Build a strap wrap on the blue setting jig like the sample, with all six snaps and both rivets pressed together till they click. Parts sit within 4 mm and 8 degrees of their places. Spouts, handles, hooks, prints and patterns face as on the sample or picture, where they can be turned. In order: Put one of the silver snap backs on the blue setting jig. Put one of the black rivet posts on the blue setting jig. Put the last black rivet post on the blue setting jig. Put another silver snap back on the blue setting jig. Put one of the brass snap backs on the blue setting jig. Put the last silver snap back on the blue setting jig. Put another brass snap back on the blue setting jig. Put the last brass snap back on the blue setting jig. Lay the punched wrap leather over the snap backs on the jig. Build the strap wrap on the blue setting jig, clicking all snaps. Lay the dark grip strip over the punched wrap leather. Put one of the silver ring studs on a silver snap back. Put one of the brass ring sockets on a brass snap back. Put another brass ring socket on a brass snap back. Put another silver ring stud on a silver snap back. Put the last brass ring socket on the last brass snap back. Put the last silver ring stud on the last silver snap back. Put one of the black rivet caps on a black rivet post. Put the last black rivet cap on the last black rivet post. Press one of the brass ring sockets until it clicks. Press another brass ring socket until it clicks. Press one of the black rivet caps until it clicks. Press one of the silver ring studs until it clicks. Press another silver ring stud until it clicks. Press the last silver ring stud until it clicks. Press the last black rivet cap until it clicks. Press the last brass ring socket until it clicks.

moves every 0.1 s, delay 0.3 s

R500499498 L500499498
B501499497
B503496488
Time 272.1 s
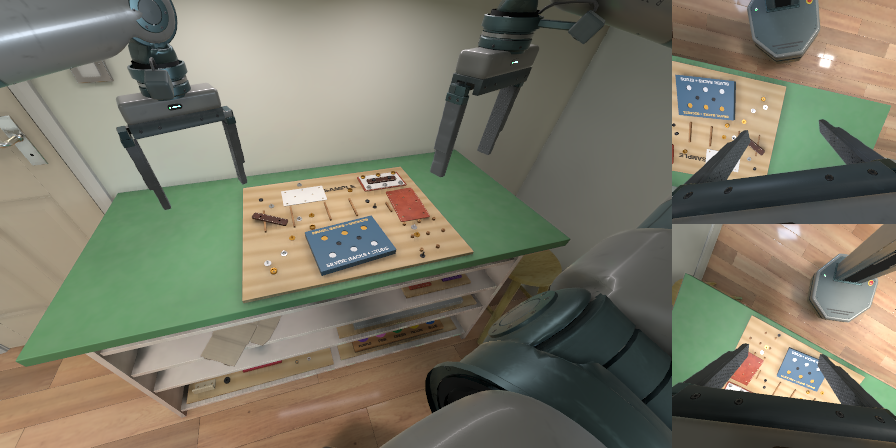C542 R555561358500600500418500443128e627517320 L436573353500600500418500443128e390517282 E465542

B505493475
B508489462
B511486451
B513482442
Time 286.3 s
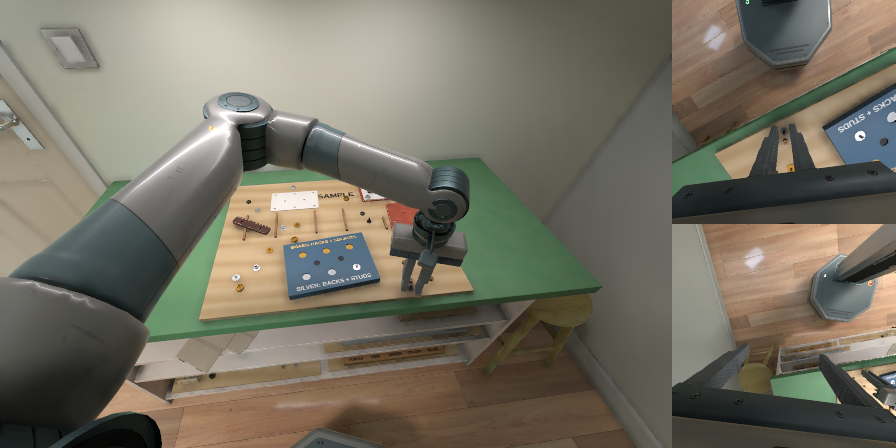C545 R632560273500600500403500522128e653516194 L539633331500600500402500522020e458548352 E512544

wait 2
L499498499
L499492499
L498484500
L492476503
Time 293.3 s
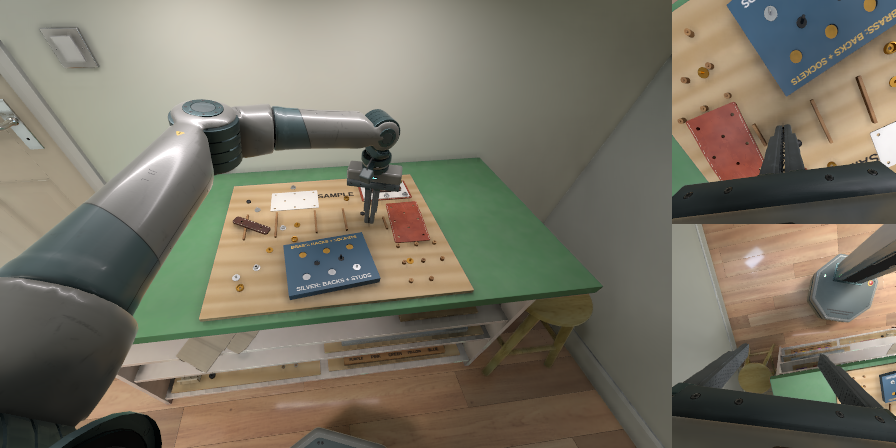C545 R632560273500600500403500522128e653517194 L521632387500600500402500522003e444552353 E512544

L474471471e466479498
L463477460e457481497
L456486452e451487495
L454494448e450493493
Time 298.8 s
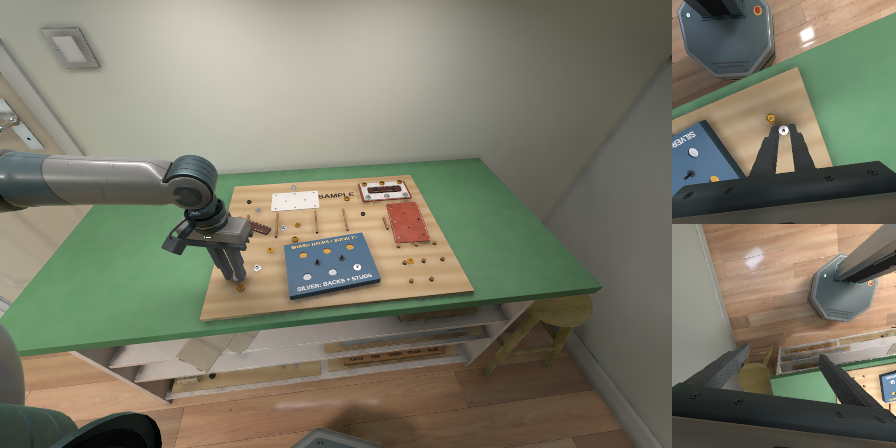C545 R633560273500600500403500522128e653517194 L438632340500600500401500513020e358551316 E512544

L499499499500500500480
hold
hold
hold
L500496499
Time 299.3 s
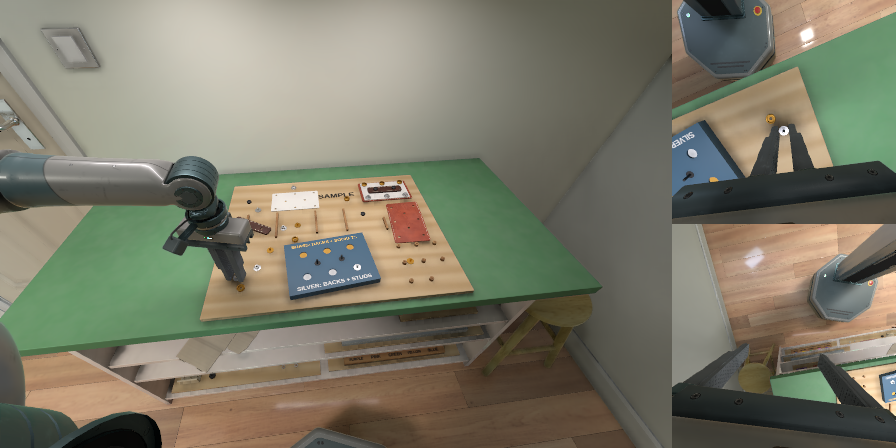C545 R633560273500600500403500522128e653517194 L438633340500600500401500513004e358551317 E512544

L500489499
L504481499500501500500e503489503
L510474499
L522472498500503500500
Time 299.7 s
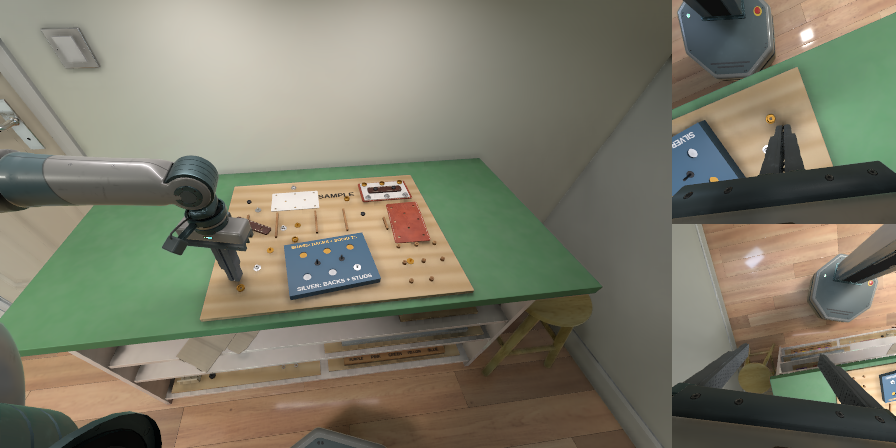C545 R633560273500600500403500522128e653517194 L438632340500600500401500513003e358551317 E512544

L536475498500504500500
L546483497500506500500
L551491497500506500500e545488539
L552497496500506500500
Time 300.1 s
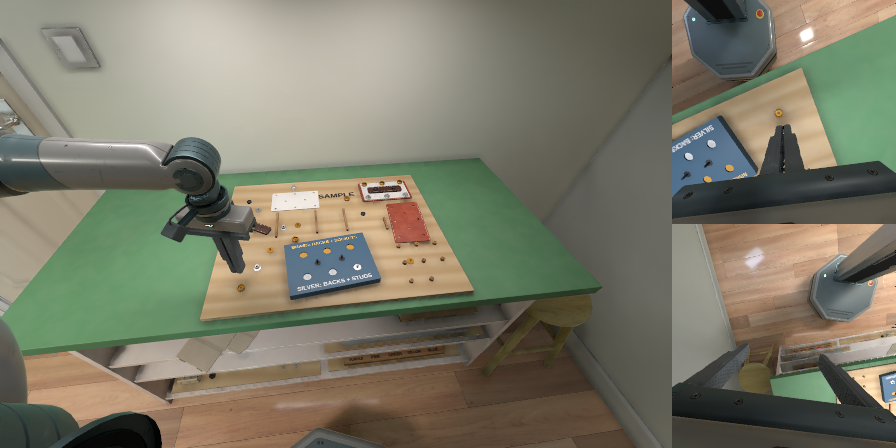C545 R633560273500600500403500522128e653517194 L443623340500600500401500515003e360547319 E512544

L553499496500506500500
L551500496500506499500
L547501497500506499500
L538503497500505499500
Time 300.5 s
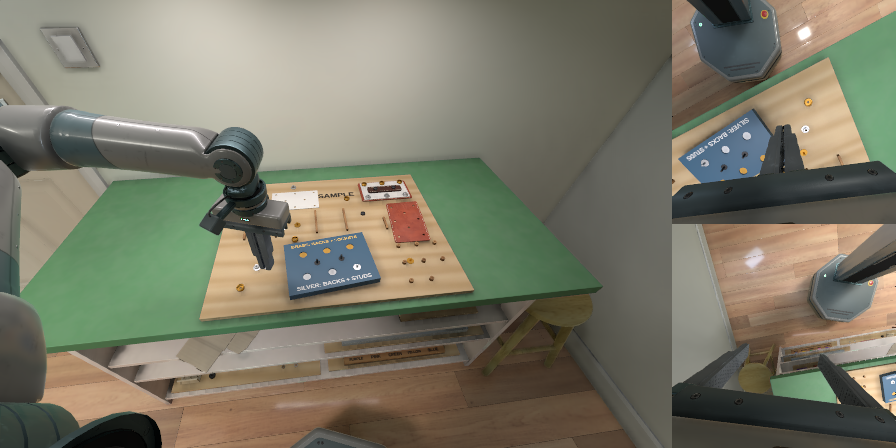C545 R633560273500600500403500522128e653516194 L461620339499600500403499522003e375542332 E512544

L527504498
L515504498500502499500
hold
hold
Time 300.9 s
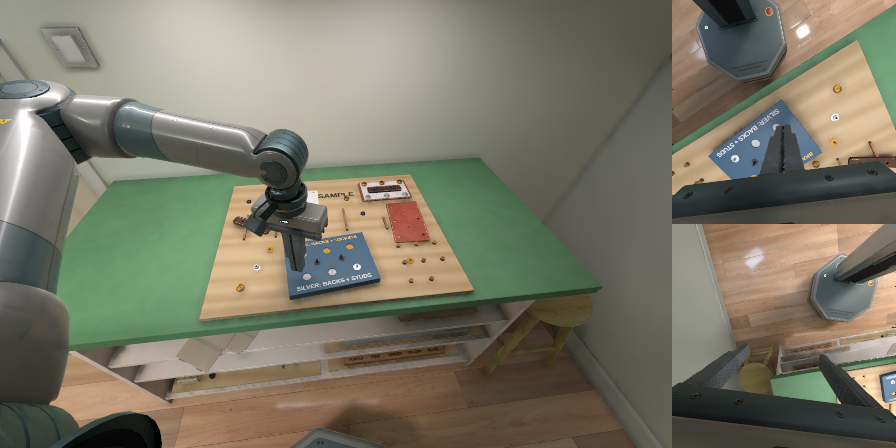C545 R633560273500600500403500522128e653517194 L478621337499600500404499529003e393541342 E512544

hold
hold
hold
L499509500e502502501
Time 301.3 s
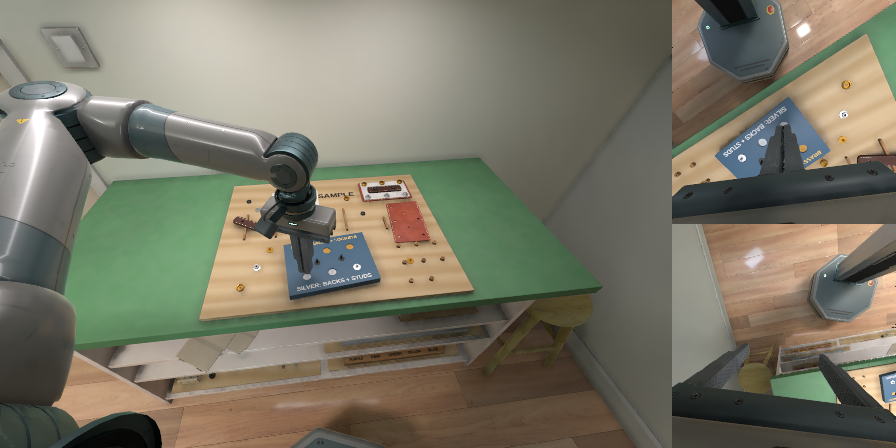C545 R633560273500600500402500522128e653517194 L480622337500600500405500530003e396542344 E512544

L499518500
L499520500
L500515500
L499508500
hold
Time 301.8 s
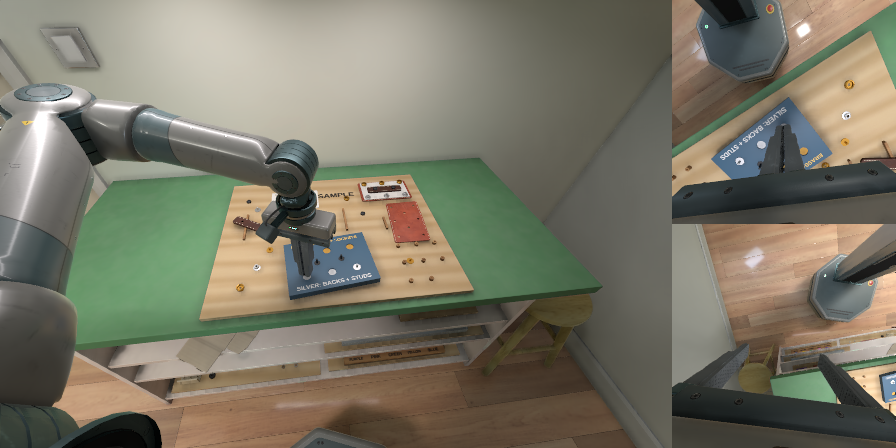C545 R633560273500600500403500522128e653517194 L480626338500600500405500530003e397543345 E512544

hold
hold
L499499499500500500517
hold
hold
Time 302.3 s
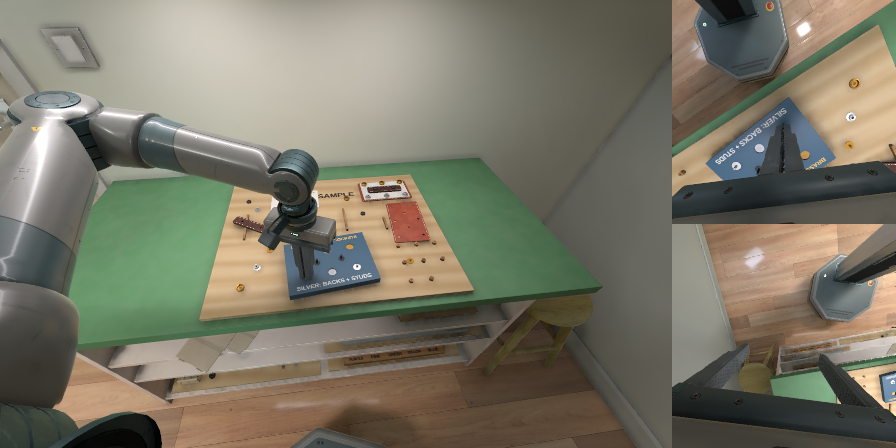C545 R633560273500600500403500522128e653517194 L480629338500600500405500530003e397546345 E512544

hold
L499496499
L499489499
L496485502
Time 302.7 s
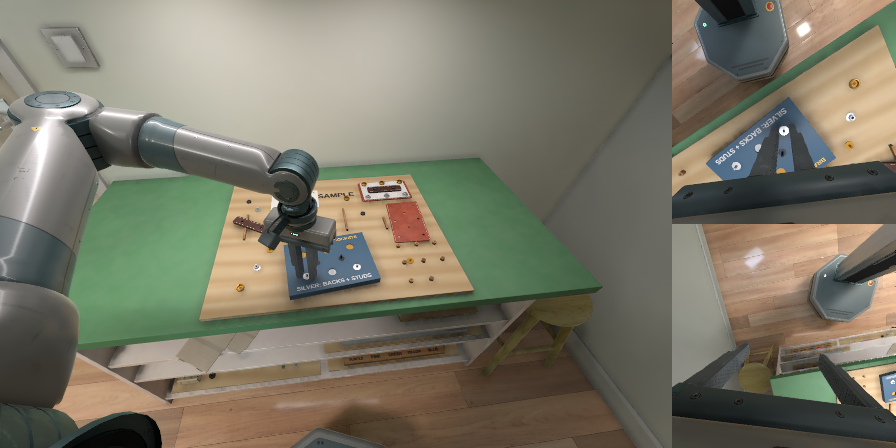C545 R633560273500600500403500522128e653517194 L480628338500600500405500530020e397545345 E512544

L491486507500502500500
L481491515500504500500
L470495524500506500500
L461498532501507500500
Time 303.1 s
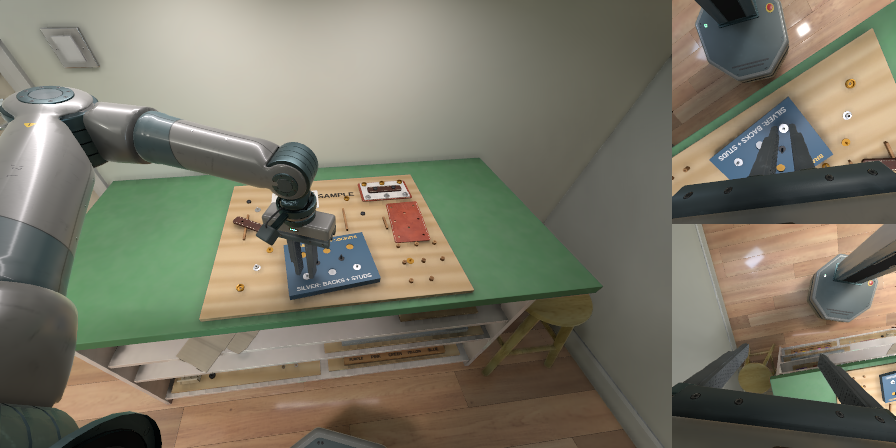C545 R633560273500600500403500522128e653517194 L480625338500600500405500530020e397544345 E512544

L457501536501507500500
L458503535500507500500e468504481
L461505532500507500500e476503484
L468507526500506500500
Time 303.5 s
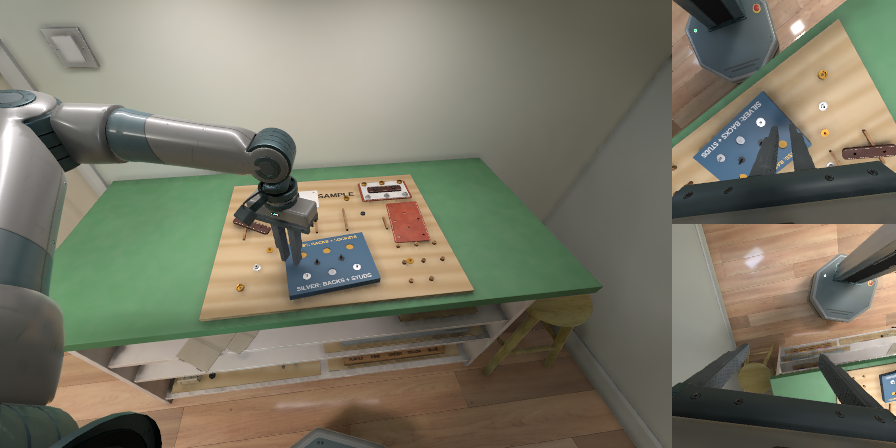C545 R633560273500600500403500522128e653517194 L470623347500600500407500537020e387544340 E512544

L477509519501504501500
L486508511501503501500
hold
hold
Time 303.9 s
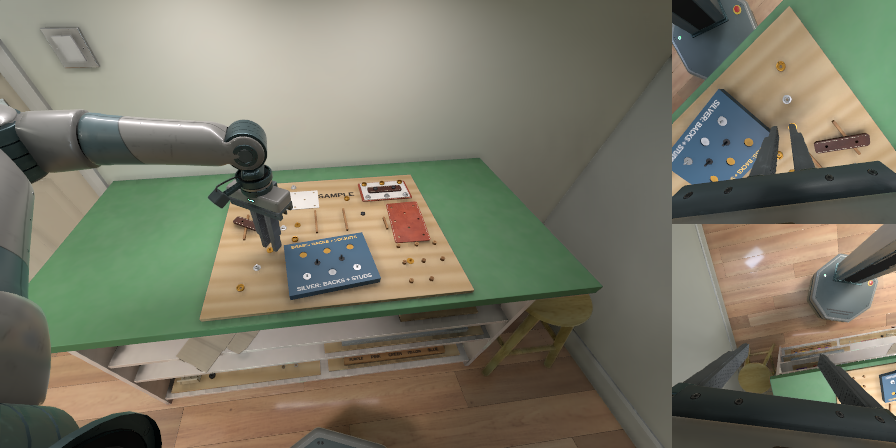C545 R633560273500600500403500522128e653517194 L457626358500600499411501545020e377545334 E512544

hold
hold
hold
L499506500
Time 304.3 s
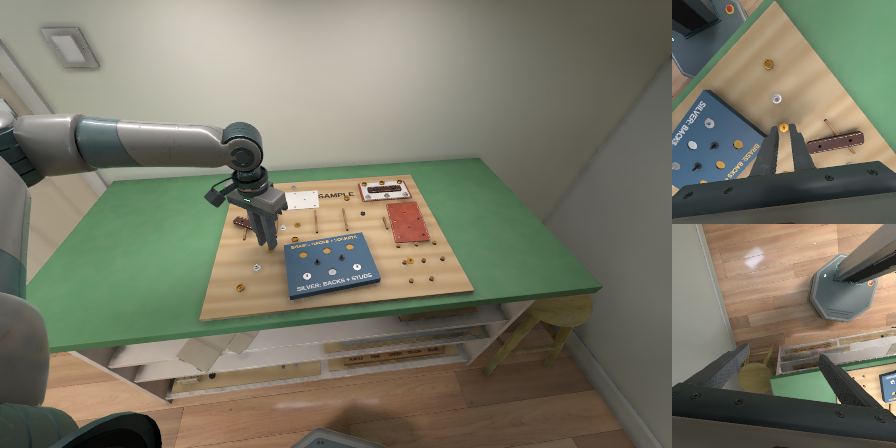C545 R633560273500600500403500522128e653517194 L454627361500600500411500546020e376546333 E512544

L500512500
L500514500
L499510500
L499505499
hold
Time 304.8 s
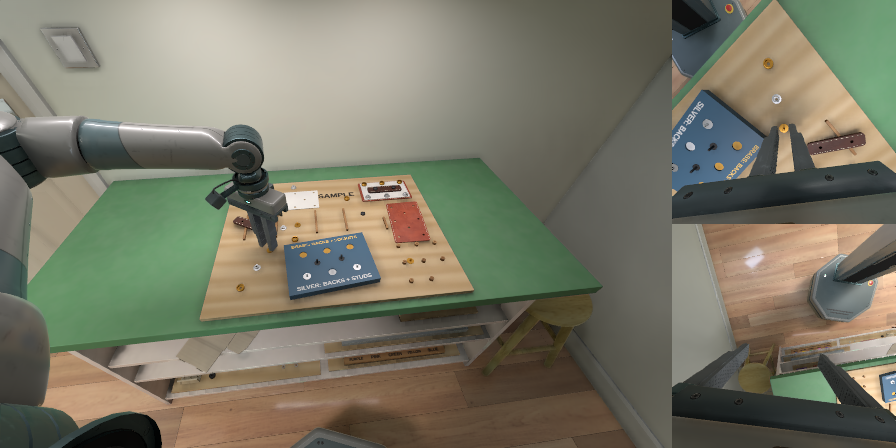C545 R633560273500600500403500522128e653517194 L454629361499600500411500546020e376547333 E512544

hold
hold
L499500499500500499480
hold
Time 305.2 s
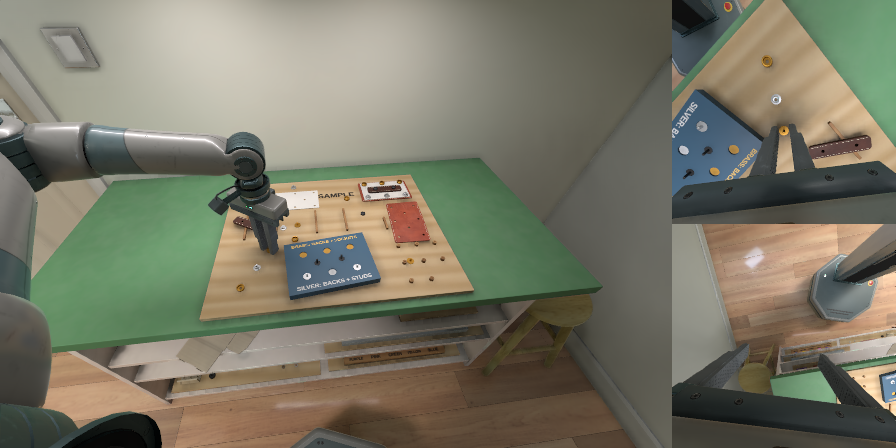C545 R633560273500600500403500522128e653517194 L454632361499600500411500546020e376549333 E512544

hold
hold
L500497500
L500488500
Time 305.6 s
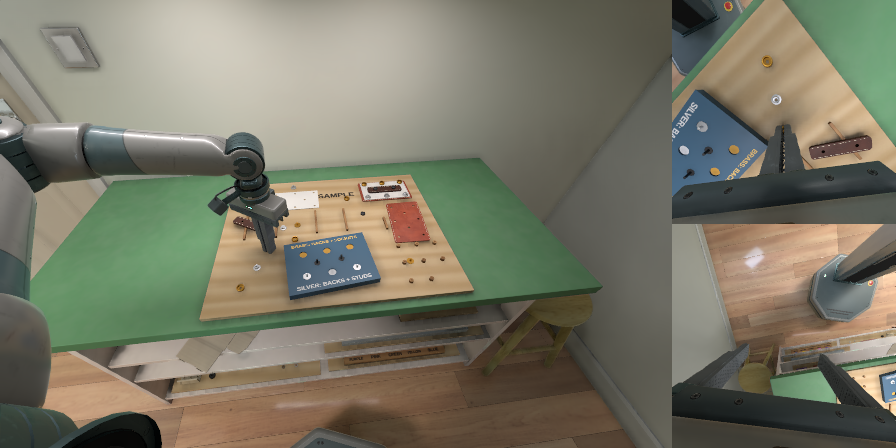C545 R633560273500600500403500522128e653517194 L454632361500600500411500546003e376549333 E512544

L501477499
L506473497
L514475494500501500500
L528481490500503500500e522487514
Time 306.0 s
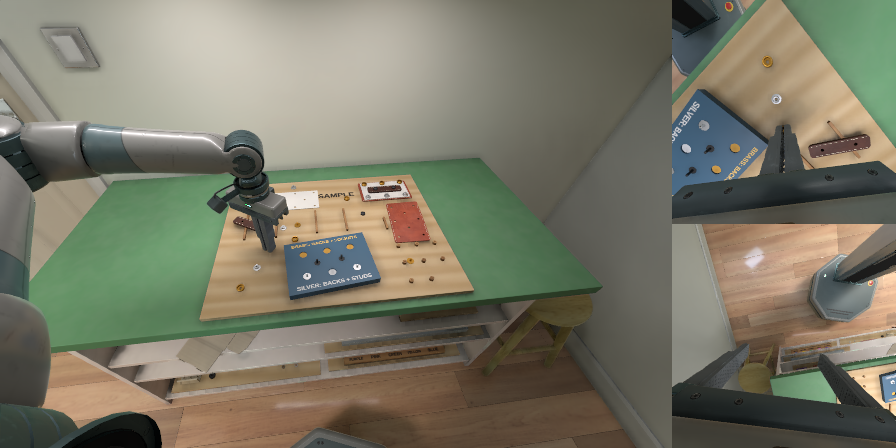C545 R633560273500600500403500522128e653517194 L455630361500600500411500546003e376548333 E512544

L539486487500505501500e534488521
L545492486500505500500e537490522
L542497486500505500500e535495520
L531500489
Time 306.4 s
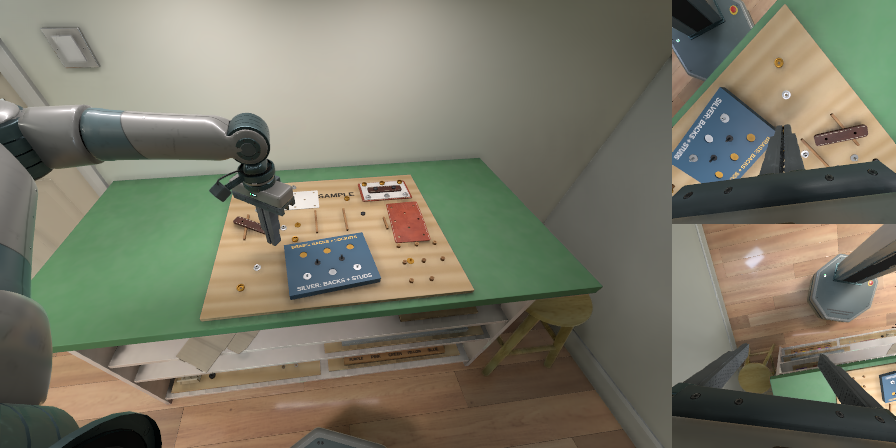C545 R633560273500600500403500522128e653517194 L461622359500600500412500548003e379544335 E512544

L520501492500503499500
L510501495
hold
L500500499
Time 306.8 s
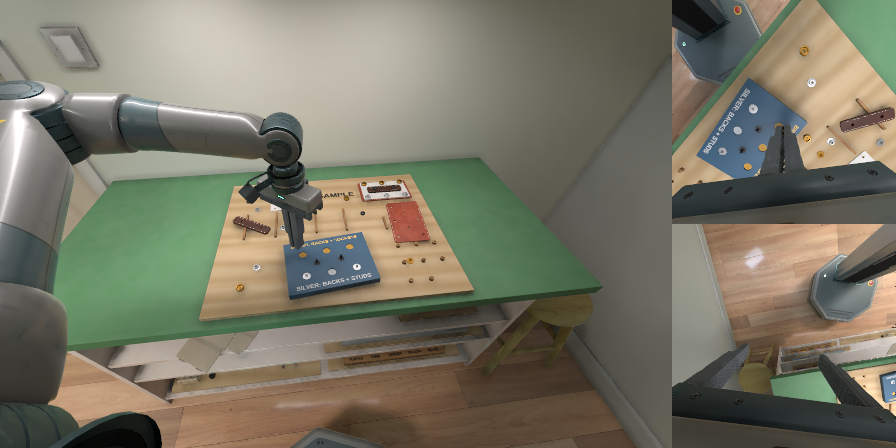C545 R633560273500600500403500522128e653517194 L475621354499600500415499553003e391541342 E512544

hold
hold
L499509500
L499518500
L499520500
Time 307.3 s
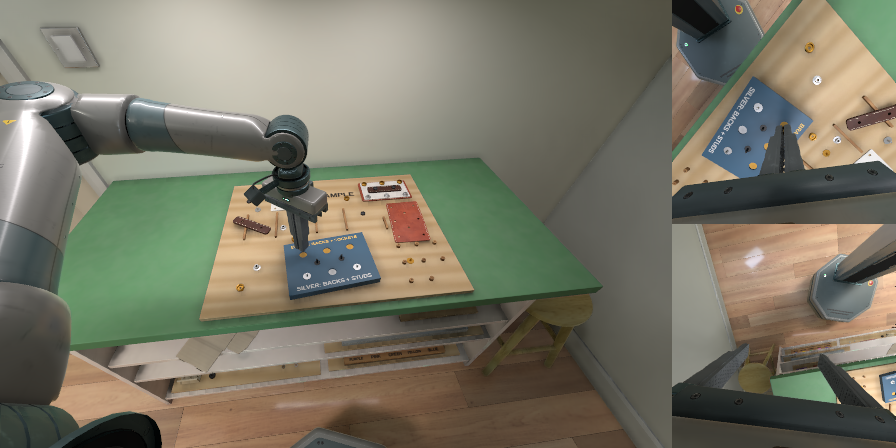C545 R633560273500600500403500522128e653517194 L477621353500600500416500554003e393542343 E512544

L499515500
L499508499
hold
hold
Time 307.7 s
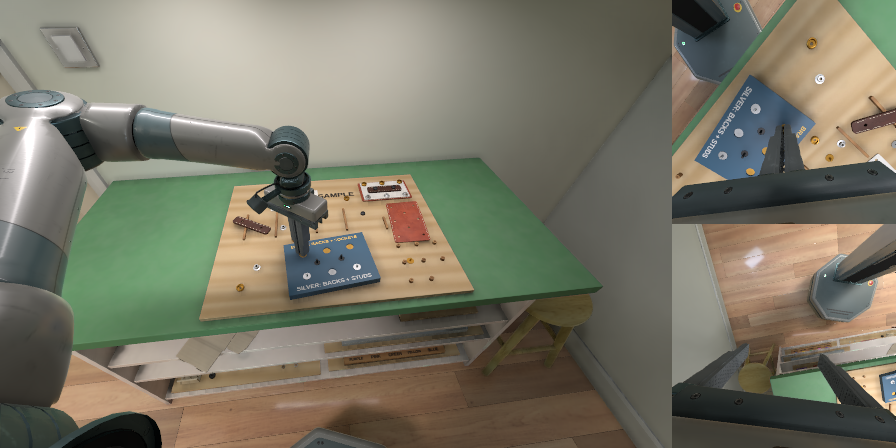C545 R633560273500600500403500522128e653517194 L477627354500600500416500554003e393545343 E512544

hold
L499499500500500500517
hold
hold
hold
